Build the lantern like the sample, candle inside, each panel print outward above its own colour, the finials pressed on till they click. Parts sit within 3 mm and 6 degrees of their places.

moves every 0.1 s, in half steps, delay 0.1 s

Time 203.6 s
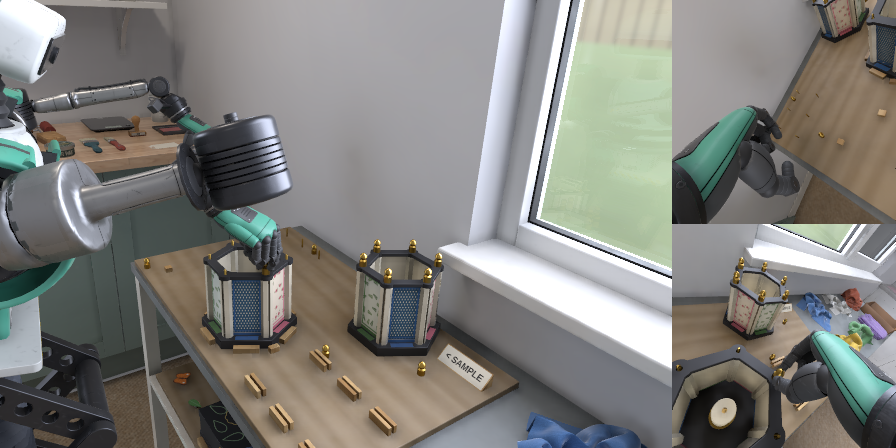C523 R473615467510598515596495471000t517538624i516559625m506544563r490543556l478542551e477544394 L420601576500600500400500500022t517479606i517427608m506457574r490460566l479461560e320565546

R500522500498500499500
R499522502t502530485
hold
hold
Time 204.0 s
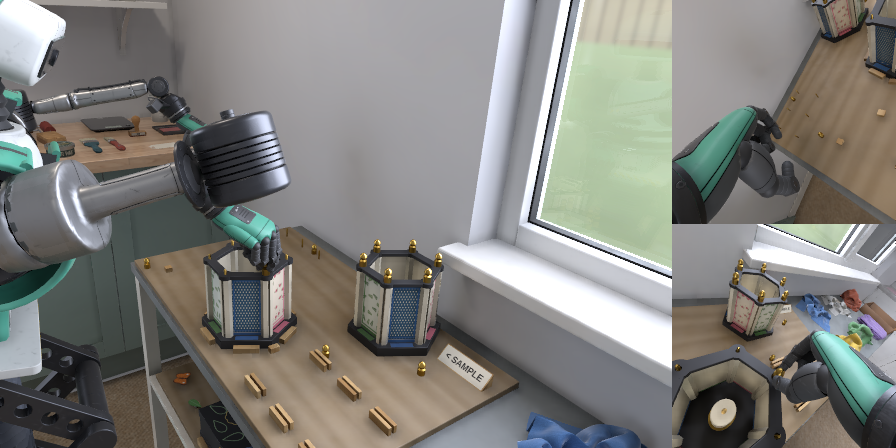C523 R473615467512598516595493471000t517539624i516559625m507545563r490543556l478542551e476544395 L420601576500600500400500500022t517479606i517427608m506457574r490460566l479461560e321566546

Rt502523490i505476490
R500518500t500508497i501491497
R500514500t500499500i500501500
R500508500t500498500
R502498501t500498500i500501500
R504482499499502502500t500498500
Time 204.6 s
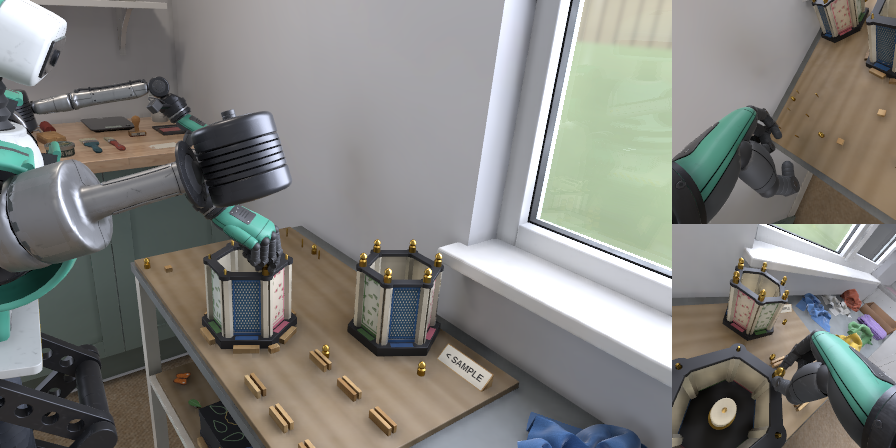C523 R472616467511598515595494471002t517537624i515563626m507545563r490543556l478542551e476544395 L420601576500600500400500500022t517479606i517427608m506457574r490460566l479461560e321566546

R511464497497508503500t500493500i500504499m500499502r500499501l500499501
R524454495493514504500t500489500i500507500m500500502r500499502
R545464490485526508500t499490500i500506500m500499504r500498506l501498505
R560488486480534513500t499495501i500502501m500499507r500499504l501499504e490482520
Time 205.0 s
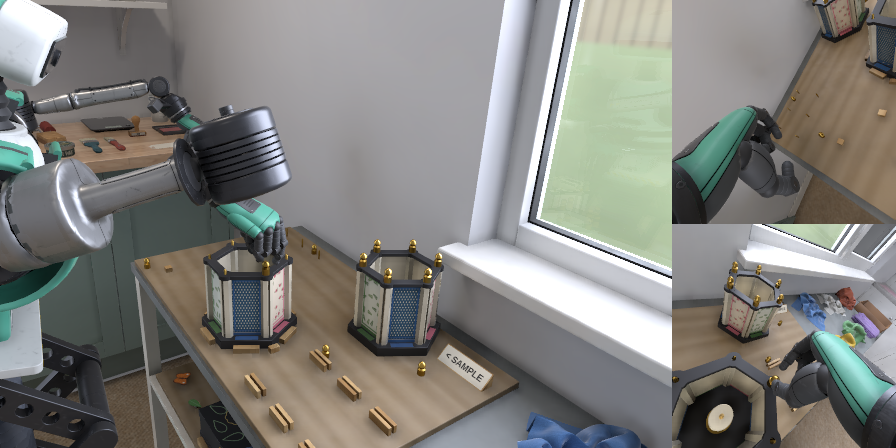C523 R475609466510599512594495466010t516530624i515566625m507545565r490542557l478541551e476542394 L420601576500600500400500500022t517479606i517427608m506457574r490460566l479461560e320566546

R569526484479538515500m500499508r500497504e491490531
R569556484481538515500m500498504r500499505l500501503
R561582484483536514500m500500503l500500503
R554596486486530513500m500500502
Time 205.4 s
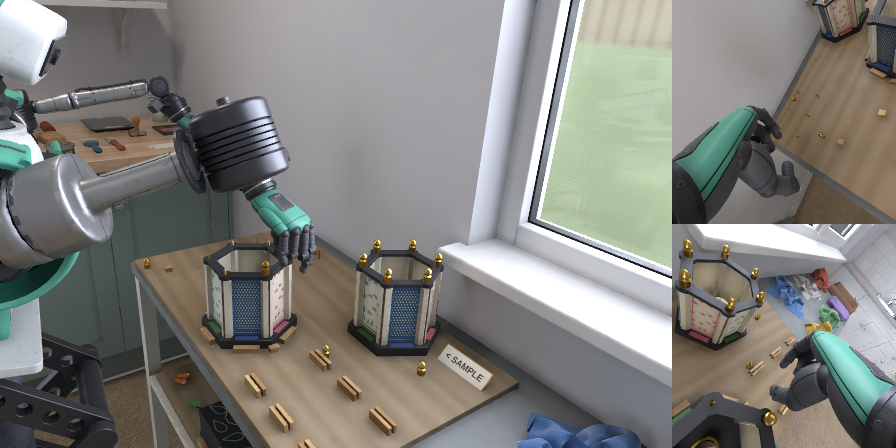C523 R488613463500600497582498443016t515525625i515568626m507543572r490540562l479540556e475542399 L420601576500600500400500499022t517479606i517427608m506457574r490460566l479461560e320565546

R549600487488528513500
R547598489490526514500r500500501l500500501e500562537
R538588490493522510500
R527574493496516507500
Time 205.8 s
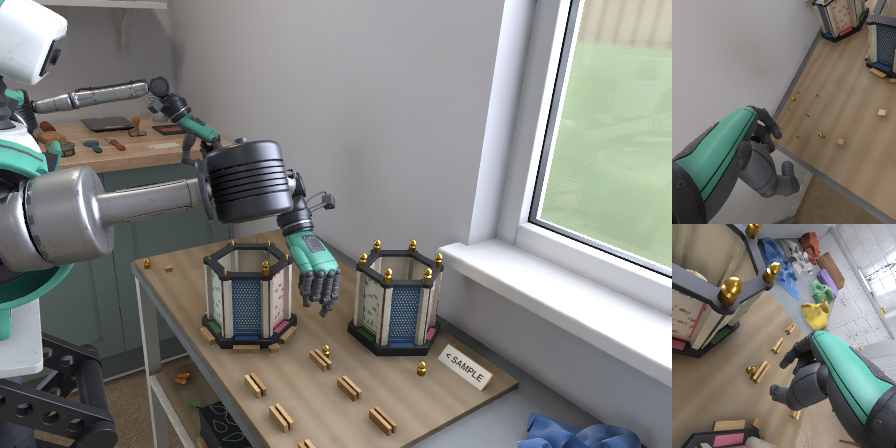C523 R499636459486598487567500425016t515525625i515568626m507543574r490540566l478540559e476558409 L420601576500600500400500500022t517479606i517427608m506457574r490460566l479461560e320565546

R514552494497508503500l501499501
R507532498
hold
R500504500
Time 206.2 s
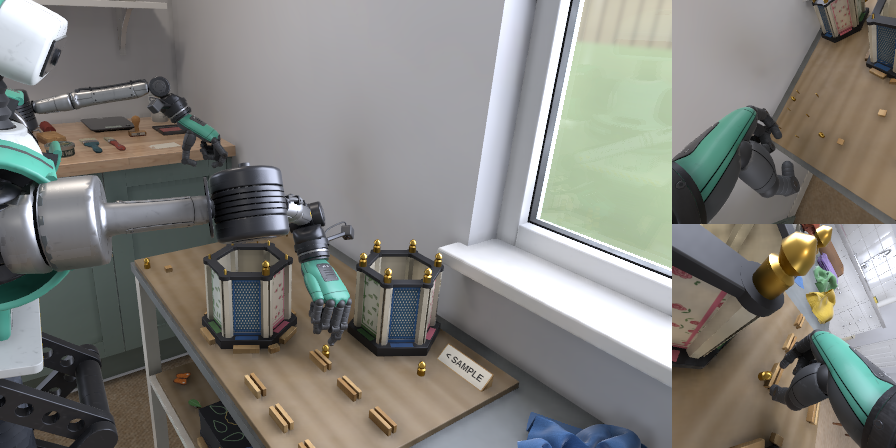C523 R502645458483598486562500422016t515525625i515568626m507543574r490540566l479539560e475564411 L420601576500600500400500500022t517479606i517427608m506457574r490460566l479461560e320565546

hold
hold
R501514498t500504500i500496500
R502528499t500506500i500493500
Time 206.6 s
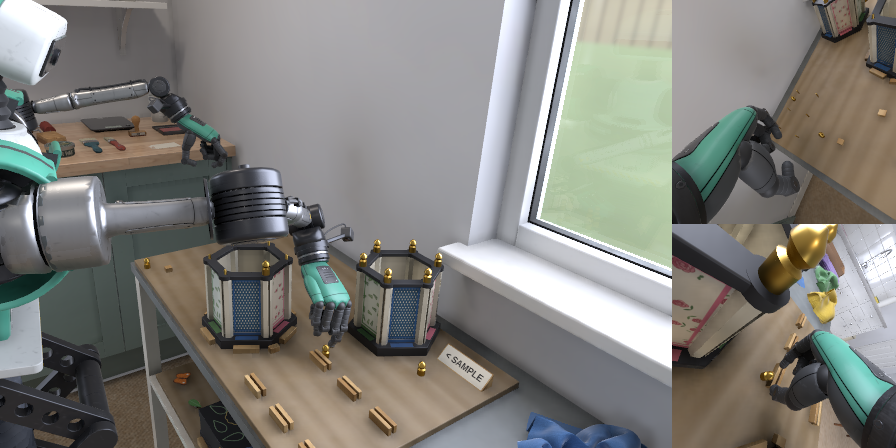C523 R502647458484598487563500422015t515526625i515567626m507543574r490540566l479539560e475565411 L420601576500600500400500500022t517479606i517427608m506457574r490460566l479461560e320565546

R502534499t500506500
R502526499502500501500t499506500i500493500
R501516498t500505500i501493500
Rt500505500i501493500
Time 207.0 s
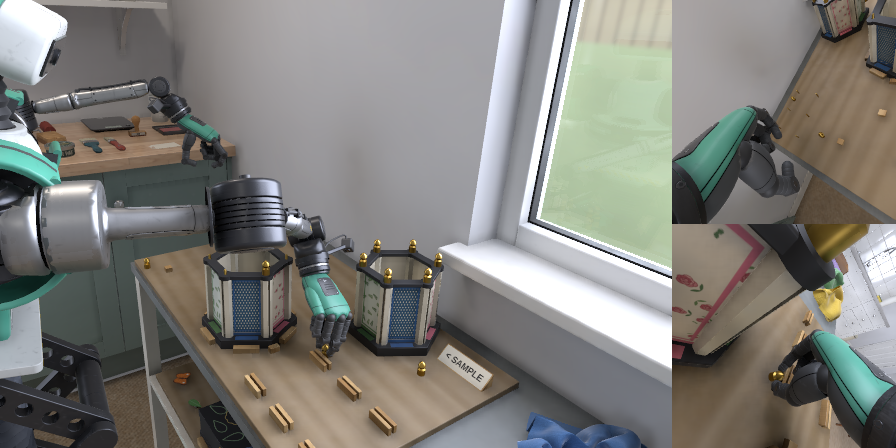C523 R503652458483598487563500422005t515532625i515560626m507543574r490540566l479539560e475568412 L420601576500600500400500500022t517479606i517427608m506457574r490460566l479461560e320565546

Rt500502499i500496499
Rt500508498i501491497m500500499r500500499l500500499
Rt501513495i502486494m500500497r500500497l500500497
Rt502518494i503483493
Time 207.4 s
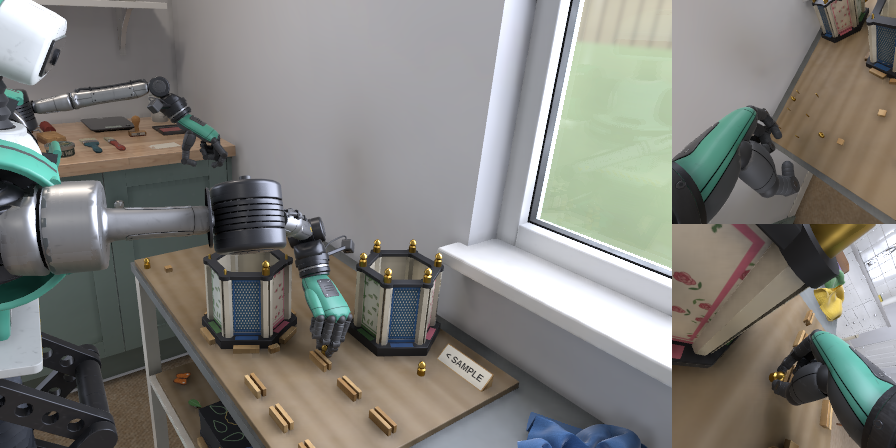C523 R503653458483598487563500422002t515533625i516557626m507543574r490540566l479539559e475568411 L420601576500600500400500500022t517479606i517427608m506457574r490460566l479461560e320565546

Rt502517494m500500497r500500497
Rm500500497r500500497l501501497
Ri503485494m500500497r500500497
R500498500m500500497r500500497
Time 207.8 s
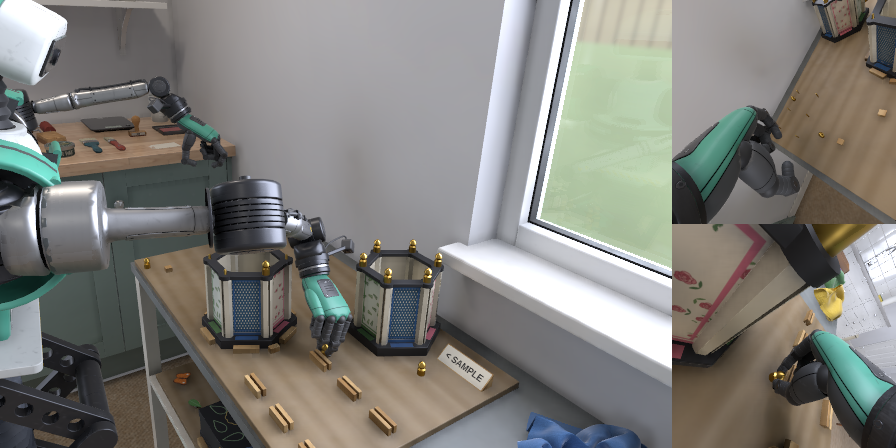C523 R503653458483598487563500422001t515534624i516557626m507543570r490540562l479539556e475568411 L420601576500600500400500500022t517479606i517427608m506457574r490460566l479461560e320565546

R500492500m500500497r500500497l500500498
R498478499
R496460501t502515495i502484494m500500497r500501497l500500498e502470492
R489436503e503456490
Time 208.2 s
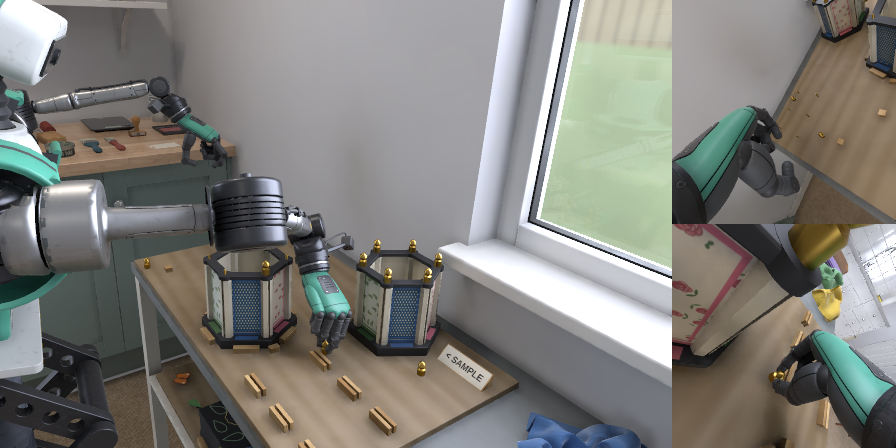C523 R503650458483598487563500422001t515535624i517557626m507544566r491540559l479540553e475567411 L420601576500600500400500500022t517479606i517427608m506457574r490460566l479461560e320565546

R478418504
R463408504m500501498r499501499l500501499
R454404508e498444487
R449402510e487426501
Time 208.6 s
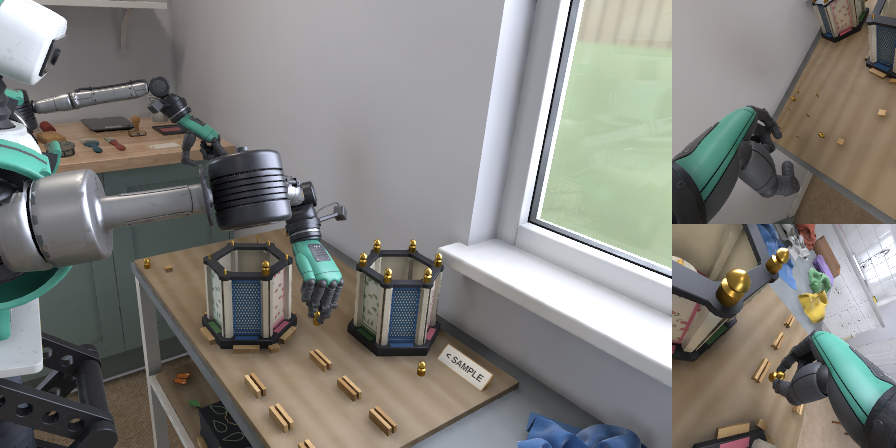C523 R497633459484598488563501422001t515535624i517557626m507544564r490541557l479540552e476558408 L420601576500600500400500500022t517479606i517427608m506457574r490460566l479461560e320565546

R445402509t503515495m500501499r500502499l500501499e478412510
R441406510e475422507
R437412509
R430426511
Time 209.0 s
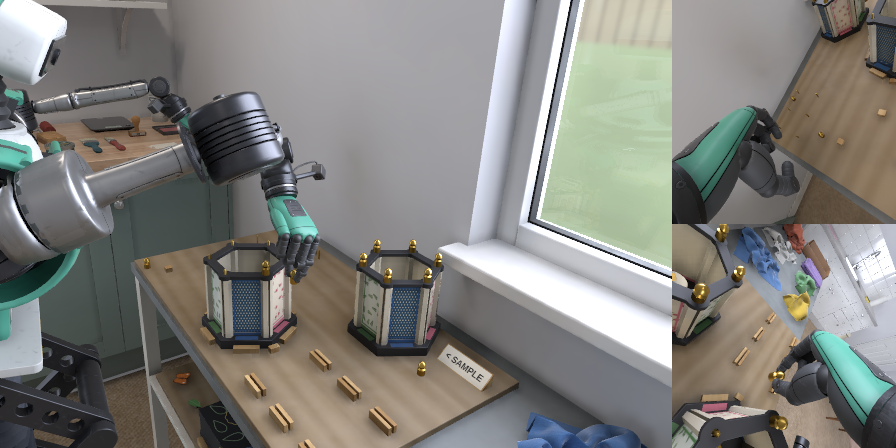C523 R485613461484598488563500422002t516534624i517557626m507545563r490543556l478542551e472541408 L420601576500600500400500500022t517479606i517427608m506457574r490460566l479461560e321565546

R419446512498500499500e470450518
R408474515e468460530
R403496518e468468532
R415514515e469478537
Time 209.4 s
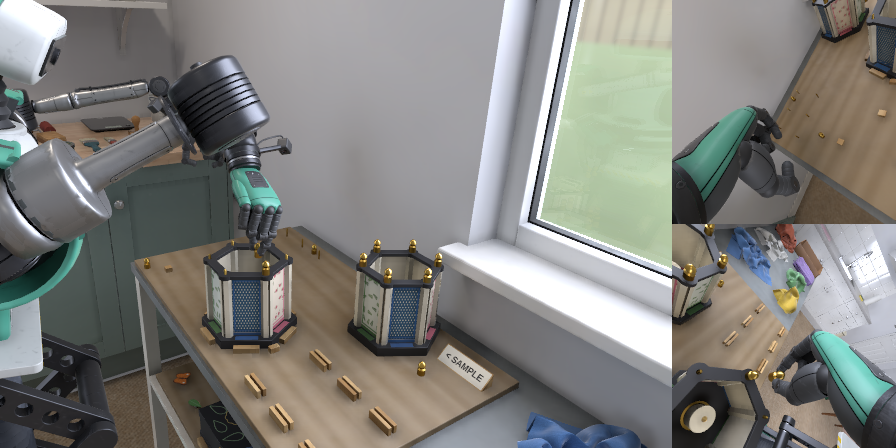C523 R468603464485598487563499422002t516534624i517557626m507545563r490543556l478542551e467532411 L420601576500600500400500500022t517479606i517427608m506457574r490460566l479461560e321565546

R432522512e474486532
R459520507
R480514503
R494508500
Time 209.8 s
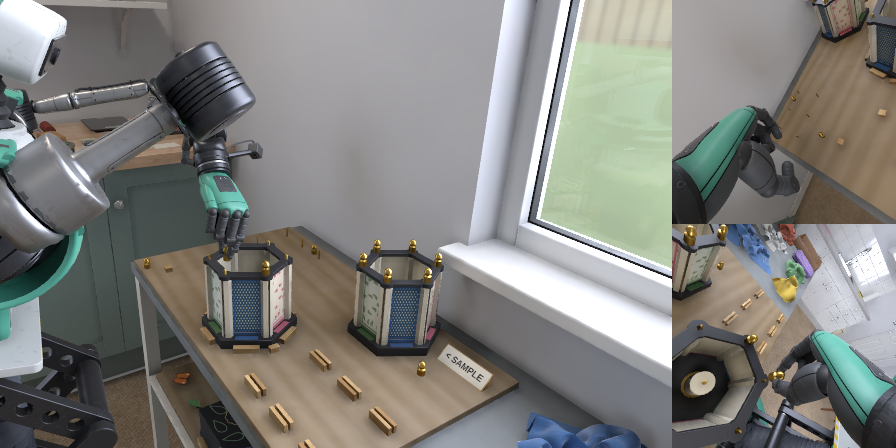C523 R456607466485598487562499422002t516534624i517557626m507545563r490543556l478542551e462529417 L420601576500600500400500500022t517479606i517427608m506457574r490460566l479461560e320565546

R498502499
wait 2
R500506500496500499500
R498512499492500498500
R498518501490500497500
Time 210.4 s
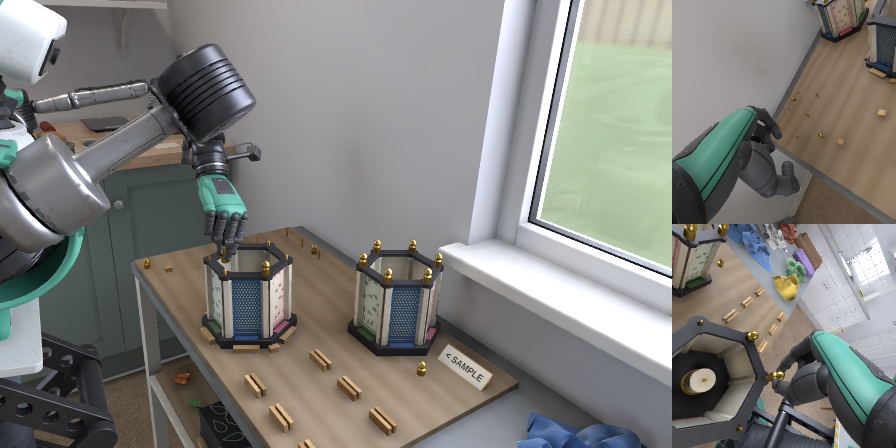C523 R455608466485598486562499422002t516534624i517557626m507545563r490543556l478542551e462530418 L420601576500600500400500500022t517479606i517427608m506457574r490460566l479461560e320565546

R498522501492500498500
R498518499494500498500
R500512500t504515495
R500506500
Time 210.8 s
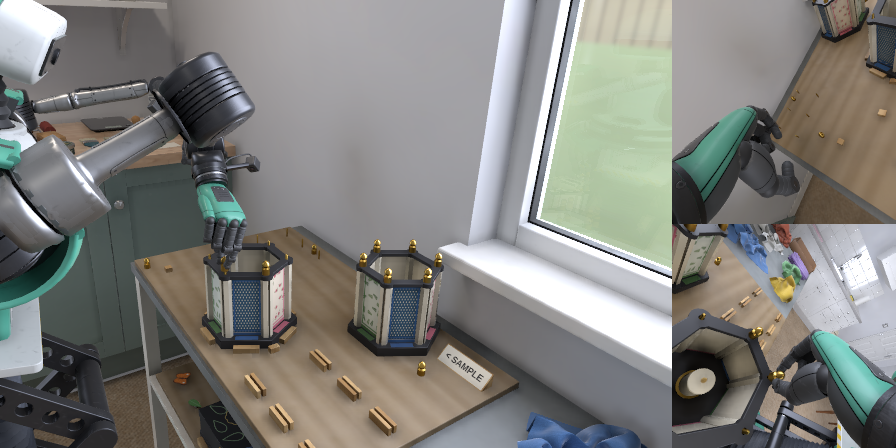C523 R455612466486597480562493422002t516534624i517557626m507545563r490543556l478542551e461533422 L420601576500600500400500500022t517479606i517427608m506457574r490460566l479461560e320565546

hold
hold
hold
R500502500t503524490i504476489m500499501l500500501
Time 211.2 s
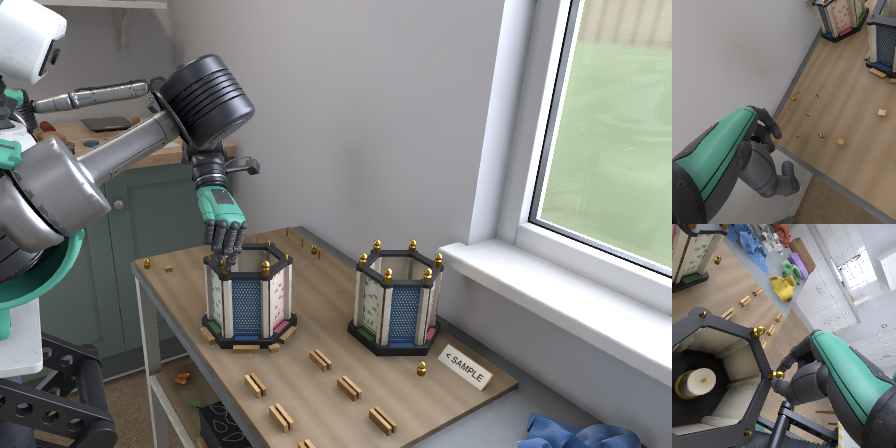C523 R455613466486597480562493422002t517534624i517557626m507545563r490543556l478542551e461533423 L420601576500600500400500500022t517479606i517427608m506457574r490460566l479461560e320565546

R500504500t504532485i506469483
R500508500i506469483
R500512500t504532485i507468483
R500516500m500501499
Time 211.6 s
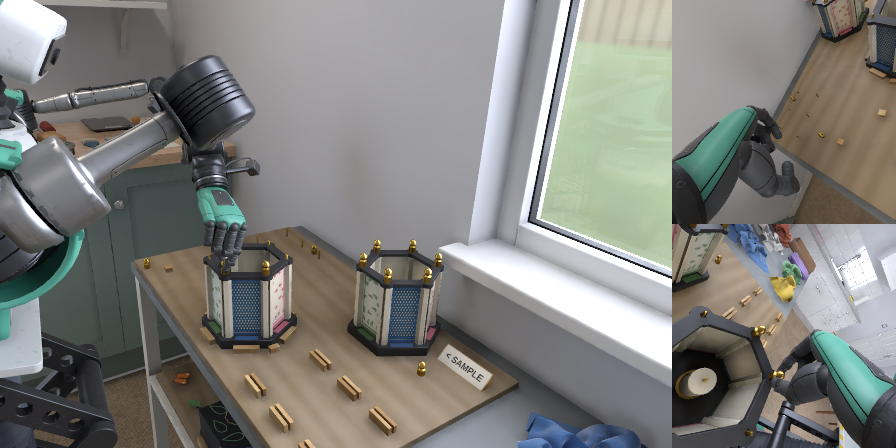C523 R455614466486597480562493422000t517536624i516556625m507544563r490543556l478542551e461533423 L420601576500600500400500500022t517479606i517427608m506457574r490460566l479461560e320565546

R500520500
R500522500499500502500t503531485i507468482l500500499
hold
R500524500
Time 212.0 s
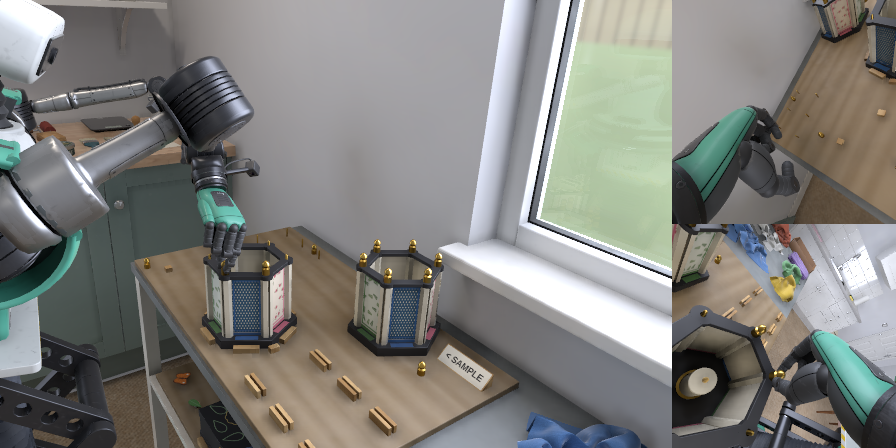C523 R455614466486597480562493422000t516536624i516557625m507545563r490543556l478542551e461534423 L420601576500600500400500500022t517479606i517427608m506457574r490460566l479461560e320565546

hold
R501522498
hold
Rt502524490i505474488
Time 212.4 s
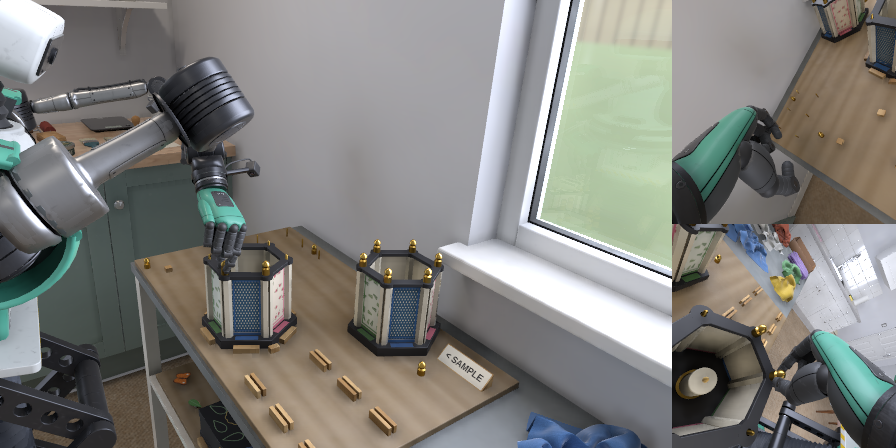C523 R455614466486597480562493422000t516536623i516557625m507545563r490543556l478542551e461534423 L420601576500600500400500500022t517479606i517427608m506457574r490460566l479461560e320565546

Rt501508497i502491497
R501520498t500499500i500501500
R501514498i500501500
R502500501t501499500i500501500
R500488500t502498500i500501500
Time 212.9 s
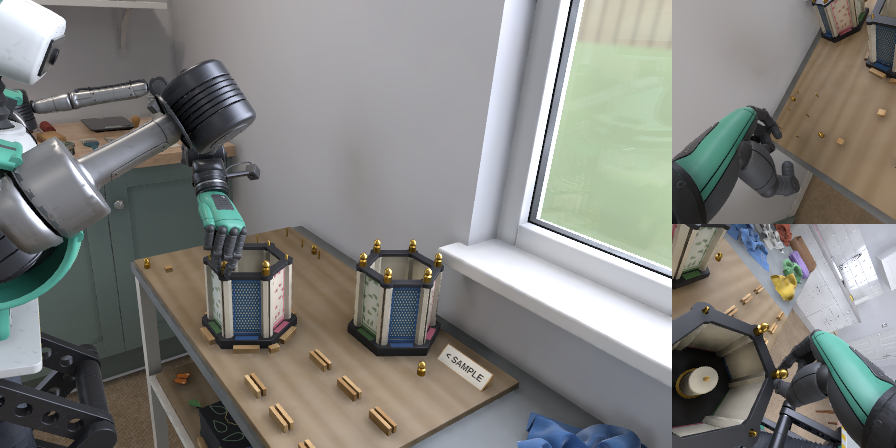C523 R455616466486597480562493422004t514534624i516560626m507545563r490543556l478542551e461535423 L420601576500600500400500500022t517479606i517427608m506457574r490460566l479461560e320565546

R502478499500498500500t501495500i499505499m500500502r500499501l500499501
R509464496500492500500t500491500i499509499m500501504r500499502l501497503
R520456495500482500500t499493500i499508499m500499505r500498506l500499504
R537458494499468502500i500504500m499498507r500499504l501499503e500470471
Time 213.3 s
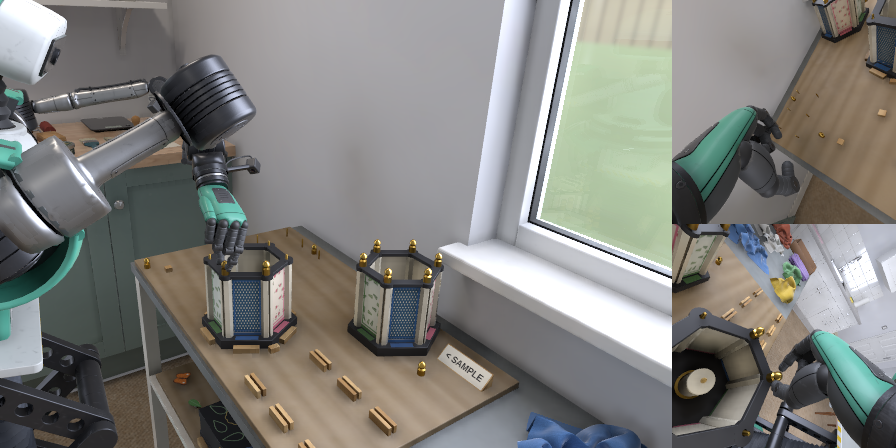C523 R456611466486597479564493424010t516529624i515564625m507546564r490542557l478540552e461532422 L420601576500600500400500500022t517479606i517427608m506457574r490460566l479461560e320565546

R553466490498452501500m499499505r500498504l501500506
R566480488498442501500t500500501r500498503
R572492488498436501500m500500502r500498503
R575498486498434501500m500500502r500500502
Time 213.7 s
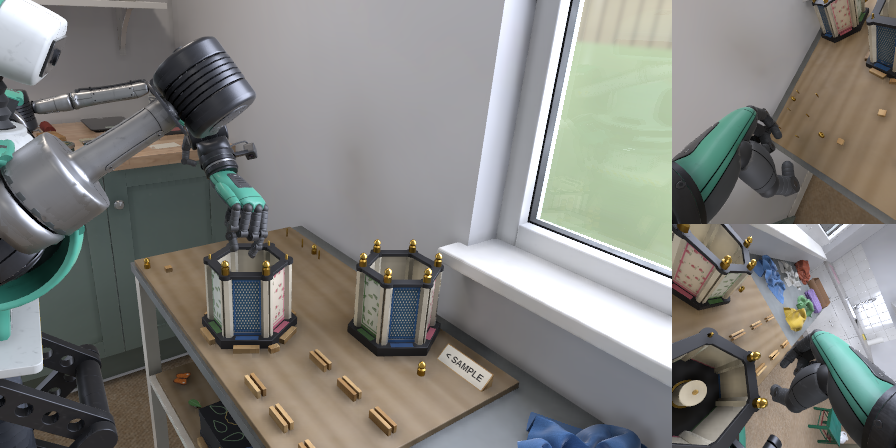C523 R468604464493596475588494452016t515525624i515569625m506544571r490539563l479539558e464527411 L420601576500600500400500500022t517479606i517427608m506457574r490460566l479461560e320565546

R575500486498432501500m500500502r500500502l500500501e519490433
R575500486496432501500m500500502r500501501e517490428
R575502484496432501500m500500502r500501501e516496421
R575502484496432501500r500501501e516502415
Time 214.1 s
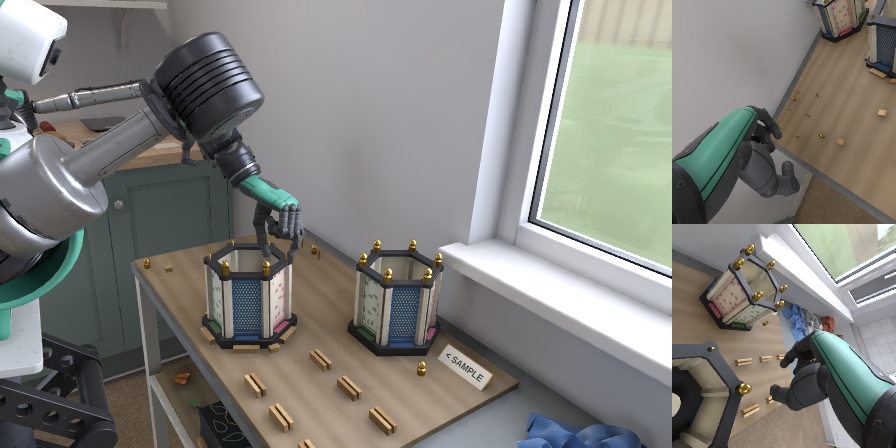C523 R484604461504596471600496500016t515525625i515569625m506544573r490539565l479539560e468525396 L420601576500600500400500500022t517479606i517427608m506457574r490460566l479461560e320565546

R575502484496432499500
R576502482496432499500
R576502482496434499500e518540401
R576500482498434499500e516554401
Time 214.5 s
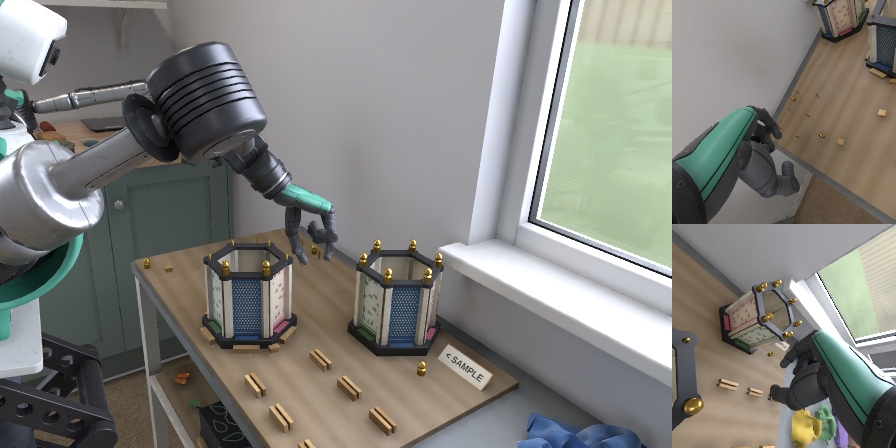C523 R500605458517595473588497547016t515525625i515569625m506544574r490540566l479539560e471530377 L420601576500600500400500500022t517479606i517427608m506457574r490460566l479461560e320565546

R576502480498434499500e512564408
R577504478497432497500
R576506480497432497500
R574504482497436497500
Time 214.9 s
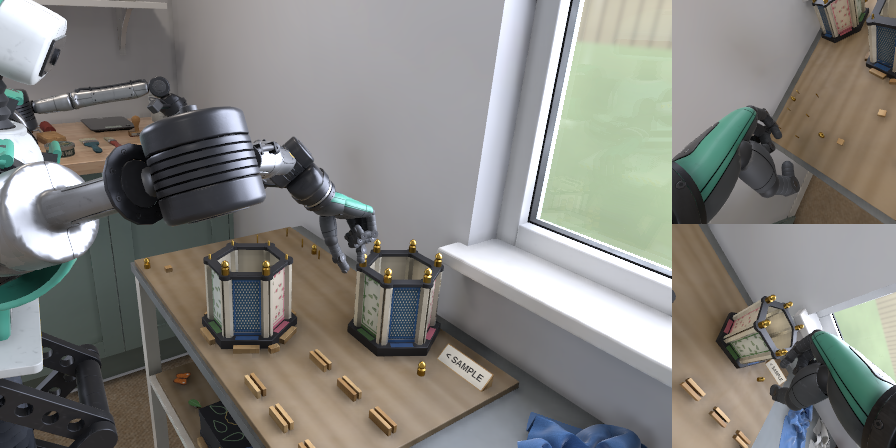C523 R514605455527594481561498580016t515525625i515569625m506544574r490540566l479539560e473539364 L420601576500600500400500500022t517479606i517427608m506457574r490460566l479461560e320565546

R572502481499438498500
R570504483499440498500
R569508484499442498500e516558496
R567520484499442498500e518572509
